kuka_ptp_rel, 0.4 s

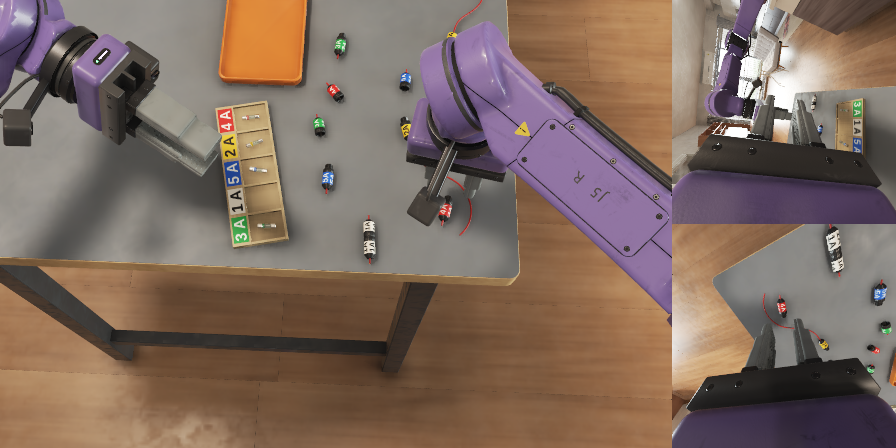R joints 122 61 62 101 65 108 -157, 512 -331 57, 4 -8 -100, 37 93 -6, 28. L joints 99 7 73 45 40 -110 37, 521 -80 162, -60 -77 -23, 5 25 -97, 27. Torso joints 577. Camera 200 -170 769, 36 -4 -93, -11 -99 0

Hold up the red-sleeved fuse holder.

R: PTP_REL {A1 0.02, A2 0.02, A3 -0.09, A4 -0.06, A5 0.03, A6 -0.08, A7 -0.04}
L: PTP_REL {A1 -0.01, A2 -0.06, A3 0.00, A4 -0.08, A5 0.01, A6 -0.03, A7 0.03}
